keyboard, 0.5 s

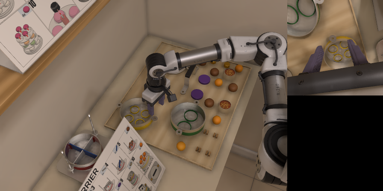R 0 939 702, -2 100 -2, -62 -2 -78, 53. Base. Camera 1954, -4 78 63, 100 5 0

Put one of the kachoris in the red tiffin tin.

> d130 f8 w59 k1 e6 j1
